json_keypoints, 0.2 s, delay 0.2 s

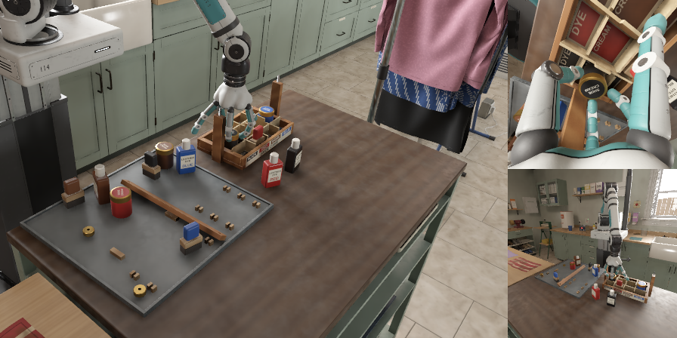R 511 282 961, 0 -1 -100, 92 -40 0, 55, tips 0 -35 147, 100 -32 140, 21 29 147, -21 29 146, -98 -32 141. Base. Camera 1215 -725 1683, -43 70 -57, 82 57 9
{"arm": {"points": [511.6, 283.2, 1081.1, 477.0, 296.9, 961.0, 545.9, 266.9, 961.3], "thumb": [0.0, -34.9, 146.7], "index": [100.4, -32.3, 139.7], "middle": [20.6, 29.1, 146.8], "ring": [-21.0, 29.4, 146.5], "little": [-97.8, -31.9, 140.5]}, "base": [0.0, 0.0, 0.000]}

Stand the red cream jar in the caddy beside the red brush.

{"arm": {"points": [512.1, 281.5, 1160.1, 477.1, 296.6, 1040.2, 546.7, 266.3, 1040.0], "thumb": [0.0, -35.9, 146.7], "index": [109.6, -35.1, 132.3], "middle": [20.6, 29.4, 146.7], "ring": [-21.0, 29.9, 146.4], "little": [-111.8, -36.6, 130.3]}}
